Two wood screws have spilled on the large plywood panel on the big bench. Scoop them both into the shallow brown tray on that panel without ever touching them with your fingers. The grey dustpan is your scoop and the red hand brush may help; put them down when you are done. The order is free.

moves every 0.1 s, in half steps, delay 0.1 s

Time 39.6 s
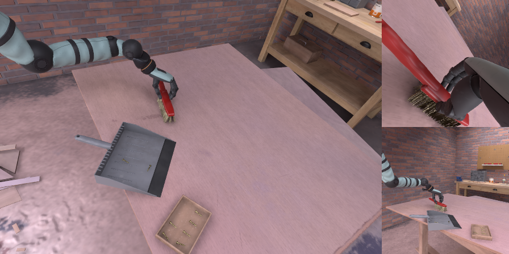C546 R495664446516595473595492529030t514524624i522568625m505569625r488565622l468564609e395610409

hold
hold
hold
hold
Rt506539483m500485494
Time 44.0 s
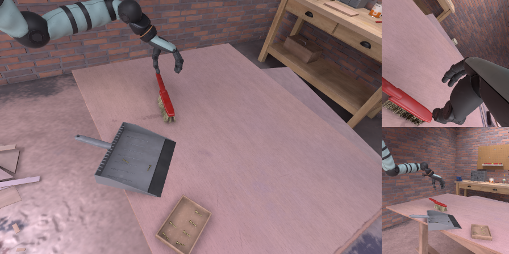C546 R494630445515595472596493527057t515511624i524583626m505583625r486583621l464583610e396590412

R500462500e501460502
R500462500e500460500
R500462500e500460500
R500460500e501458502
R500460500e501458502
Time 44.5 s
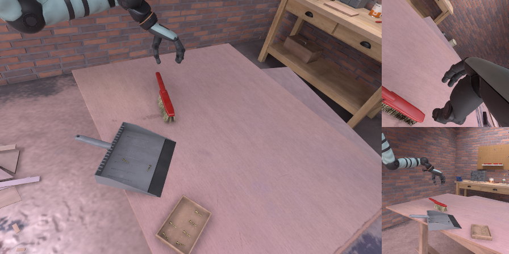C546 R494619445515595472596492527057t515511624i524583626m505583625r486583621l464583610e396579412

R500458500e501458502
R500460500e501458502
R500460500e501458502
R500458500e501458502
R500460500e500460500
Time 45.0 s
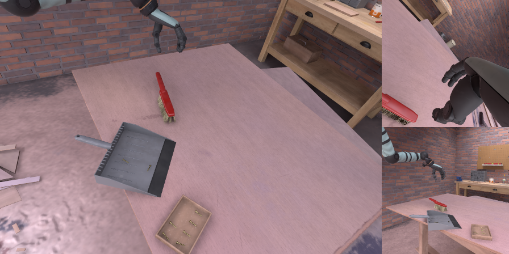C546 R494607445515595472596493527057t515511624i524583626m505583625r486583621l464583610e396567412

R500468500e499462498
R499478498e496466498
R499488498
R500498500
hold
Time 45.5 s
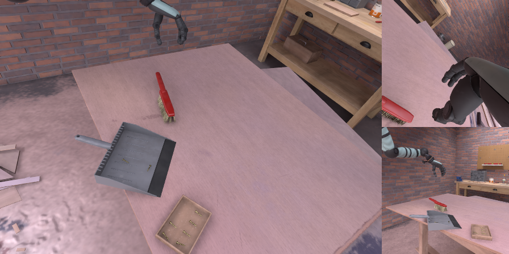C546 R494600445515595472596493527057t515511624i524583626m505583625r486583621l464583610e396558412

hold
hold
R498500497500502500500
R488510484507514496500
R479522468514524492500
R474530459517528490500
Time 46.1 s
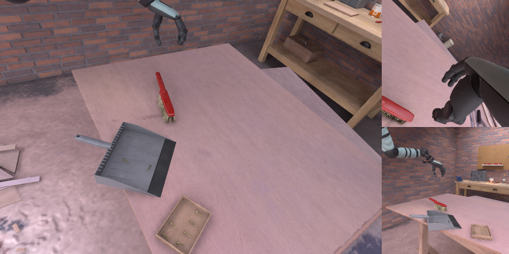C546 R493601443515595474597491522057t515511624i524583626m505583625r486583621l464583610e395560411

R474528459517528490500
R473528460518528492500
R474528459518528492500
R474528459517528490500
R474528459517530490500
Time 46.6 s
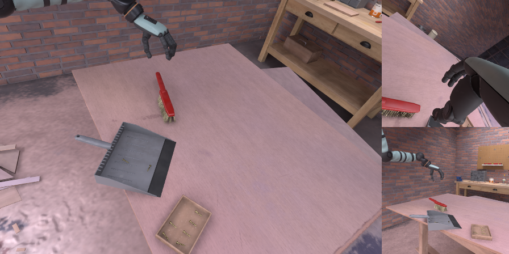C546 R486609432518597486598481493057t515511624i524583626m505583625r486583621l464583610e385566402

R474530462518528492500
R475530461518528492500
R474528459517528490500
R475528461517528490500
R473530460518528492500
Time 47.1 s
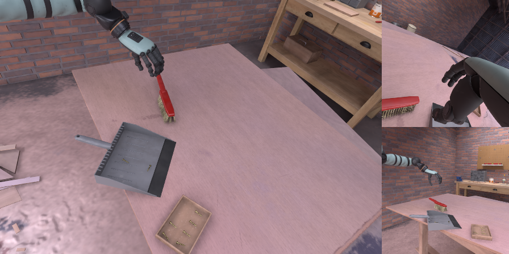C546 R479617422525597498590476463057t515511624i524583626m505583625r486583621l464583610e377570394

R474530462518528492500
R474528459518530492500
R474530459518530492500
R474530462517528490500
R473530460516528491500
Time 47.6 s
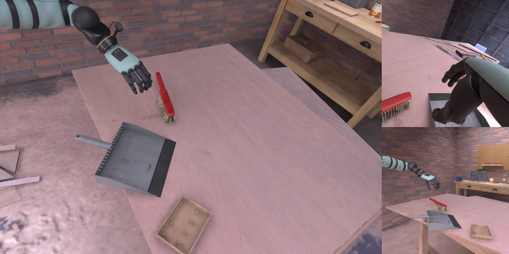C546 R473624412533594506575478438057t515511624i524583626m505583625r486583621l464583610e370572388

R473530460518528492500
R474528462518528492500
R474530462518528492500
R475530464518528492500
R473530460518528492500
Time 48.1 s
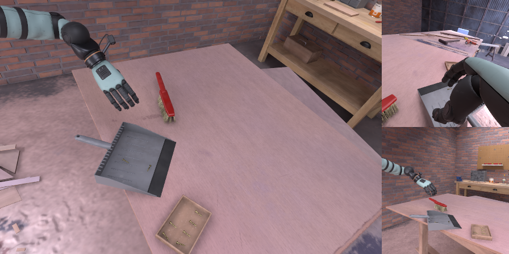C546 R466632402543589512554485417057t515511624i524583626m505583625r486583621l464583610e365573383

R474528462517528490500
R474530462517530490500
R474530462518530492500
R474530462518528492500
R474530462518528492500
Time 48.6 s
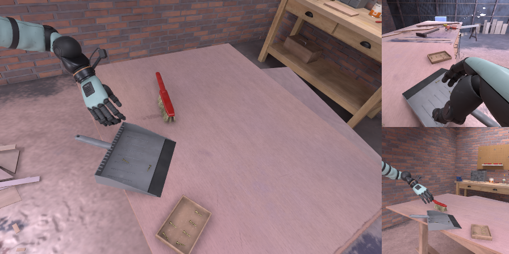C546 R458641390556582513525499403057t515511624i524583626m505583625r486583621l464583610e361574380

R474530462518528492500
R475530464518528492500
R474530462518528492500
R474530462518528492500
R472528463518528492500
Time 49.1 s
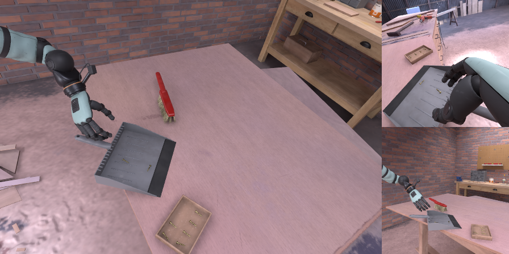C546 R451649379566574511498516401057t515511624i524583626m505583625r486583621l464583610e357574376

R474526467516526491500
R484518479509516495500
R497506495
hold
hold
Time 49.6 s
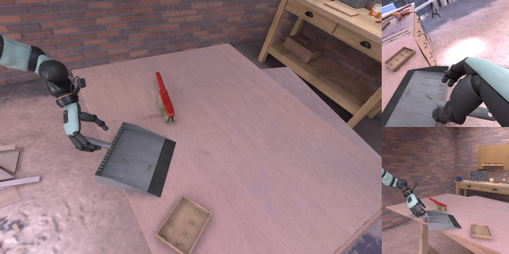C546 R446655372572569506482527405057t515511624i524583626m505583625r486583621l464583610e355574374

R502524508500502500500t500502500i500499500m500498500r500498500l500499500
R503548517t500506500i500495500m500495500r500495500l501496500
R503554517500502500500i499492500m500495500
R501548509t500505500i500495500m500495500r500495500l501496500
R501538506501500502500t500504500i500495500m500495500r500495500l501496500
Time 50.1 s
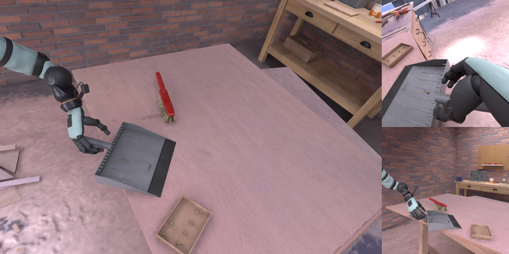C546 R446663375572569505481527406048t515515624i523578626m505578625r486579621l465579610e360574379

R500526504t500504500m500496500l501496500
R499514503t500499500i500499500m500499500r500497500l501497500
Rt501506499i500496499m500498499
Rt501500500i500499500m500499500
Rt500501500i500499500
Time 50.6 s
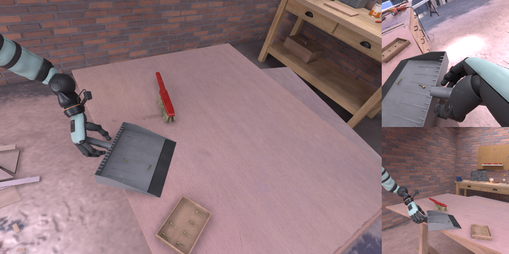C546 R447669376572570506481527406036t515521624i523572625m505573625r487573621l466574610e365574382

Rt500499501r500499500
Rt500504500i500496500m500496500r500496500l501496500
Rt500504500i500495500m500495500r500496500
Rt500505500i500495500m500495500r500496500l501496500
Ri500495500m500495500r500496500l501495500
Rt500503500i500495500m500495500r500496500l501495500
Rt500504500i500495500m500495500r500496500l501495500
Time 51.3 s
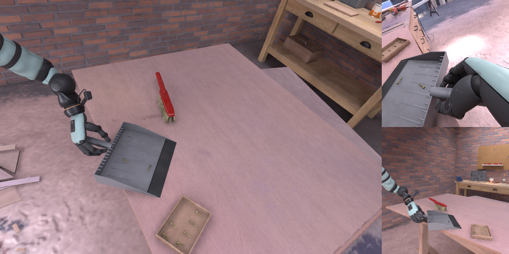C546 R447669376571570505481527406026t515525624i522566625m505567625r487568621l467569610e365574382

Rt500504500i500499500m500495500r500496500l501494500
Rt500504500m500495500r500496500l501494500
Rt500499500m500495500r500496500l501494500
Rm500494500r500496500l501494500
Rm500494500r500496500l501494500
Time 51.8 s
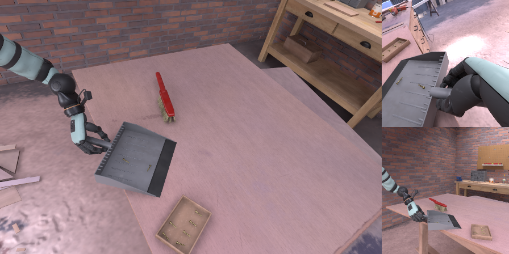C546 R447669376572570505481527406019t515529625i522564626m505560626r488562621l469560610e365574382

Rm500493499r500496500l501494500
Rt500507499i500496499m500497498r500495500l500499499
Rt501519495i499491497m500495497
Rt503529490i499486495m500493496
R500498500t503528489i499485495m500491496
